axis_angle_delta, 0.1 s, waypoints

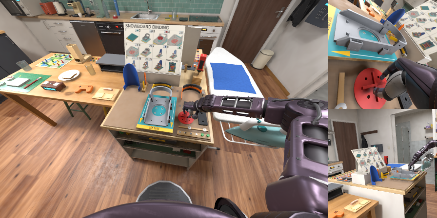R 525 -126 45, 0 -1 -100, 79 61 -1, 13, tips 13 21 105, 13 57 105, 5 37 63, -8 33 56, -18 33 50. Base. Head 2 51. Camera 128 0 577, 63 2 -77, 3 -100 0

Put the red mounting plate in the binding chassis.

position: 0.0 0.0 -1.6; rotation: 0.96 -0.24 -0.14 0.5; gripper: 1.2; thumb: 0.0 0.0 0.0; index: 0.0 0.1 0.0; ring: 0.0 0.0 0.0; little: 0.0 0.0 0.0
base: 0.0 0.0 0.0
head: -0.9 0.0
